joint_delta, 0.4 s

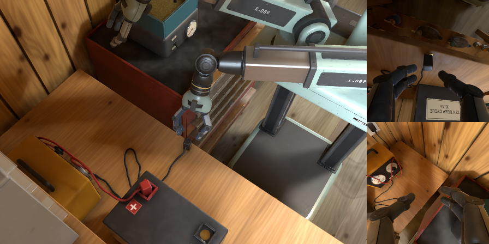R joints 46 116 41 0 -81 90, 435 -569 324, 40 -41 -82, -72 -69 0, 50, tips 0 -34 145, 12 33 147, -12 33 147. L joints -59 87 147 -28 -79 -13, 452 -290 74, 47 12 -87, -24 97 0, 42, tips 0 30 145, 12 -29 146, -12 -29 146. Torso joints 692. Camera 882 12 1030, -40 -31 -86, -60 80 0

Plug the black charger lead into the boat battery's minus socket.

R500500500500500500501t500499501i500500500m500500500 L513467507497533509483t500493499i500506499m500506499
